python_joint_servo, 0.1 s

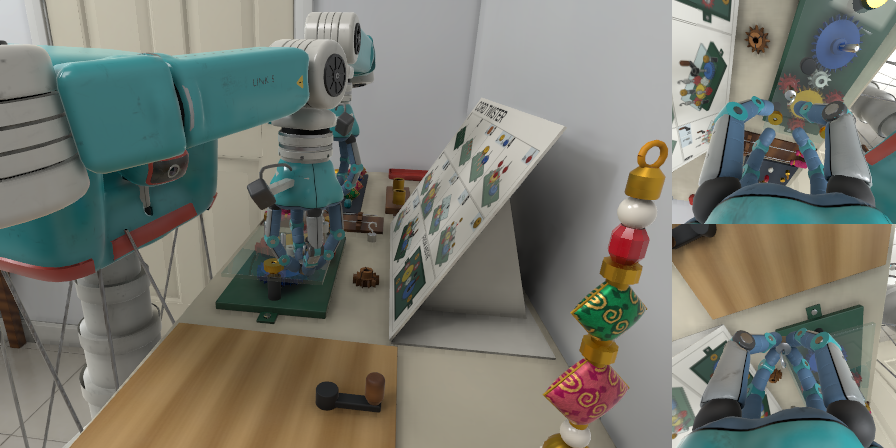R joints 86 50 -64 108 94 -96 -49, 436 -151 91, 0 0 -100, -58 82 0, 12, tips 0 -13 122, 12 0 122, 0 12 122, -13 0 122. L joints 100 35 -68 100 -79 95 -20, 410 37 136, 0 0 -100, -29 -96 0, 34, tips 0 24 123, 24 0 123, 0 -24 123, -24 0 123. Torso joints 326. Base. Camera 595 -604 314, -24 91 -34, 96 27 3
right.servo_j([1.495, 0.877, -1.111, 1.887, 1.640, -1.674, -0.863])
right.gripper.move(0.012)
right.move_thumb(0.000, -0.013, 0.122)
right.move_index(0.012, 0.000, 0.122)
right.move_middle(0.000, 0.012, 0.122)
right.move_ring(-0.013, 0.000, 0.122)
left.servo_j([1.741, 0.604, -1.186, 1.739, -1.387, 1.662, -0.349])
left.gripper.move(0.034)
left.move_thumb(0.000, 0.024, 0.123)
left.move_index(0.024, 0.000, 0.123)
left.move_middle(0.000, -0.024, 0.123)
left.move_ring(-0.024, 0.000, 0.123)
torso.move(0.326)
base.move(0.000, 0.000, 0.000)

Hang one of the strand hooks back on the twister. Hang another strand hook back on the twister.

right.servo_j([1.552, 0.774, -1.104, 1.943, 1.673, -1.694, -0.689])
right.gripper.move(0.000)
right.move_thumb(0.000, -0.004, 0.117)
right.move_index(-0.001, -0.003, 0.115)
right.move_middle(-0.001, 0.000, 0.116)
right.move_ring(0.000, -0.003, 0.115)
left.servo_j([1.702, 0.696, -1.169, 1.767, -1.392, 1.678, -0.516])
left.gripper.move(0.035)
left.move_index(0.025, 0.000, 0.123)
